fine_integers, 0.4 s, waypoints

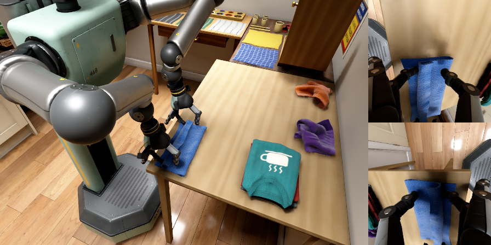R 413 -98 837, 33 1 -94, -94 -1 -33, 46, tips 0 -33 145, 23 96 134, 0 31 147, -23 102 129. L 407 122 838, 34 -1 -94, 94 1 34, 46, tips 0 33 145, 23 -98 133, 0 -31 146, -23 -103 129. Base. Camera 659 -524 1508, -28 66 -70, 92 40 1
41291,-9845,83744,-20474,20204,-3408,4628,0,-3290,14458,2303,9645,13446,0,3108,14674,-2303,10237,12931,40739,12213,83844,20237,20408,3438,4635,0,3288,14494,2303,-9797,13321,0,-3117,14649,-2303,-10289,12893,0,0,0

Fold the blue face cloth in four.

41202,-9695,83602,-20577,20317,-3228,4582,0,-3362,14436,2303,10082,13029,0,3042,14631,-2303,10257,12912,40721,12007,83768,20341,20517,3263,4589,0,3339,14453,2303,-10273,12857,0,-3156,14667,-2303,-10294,12869,1,1,2
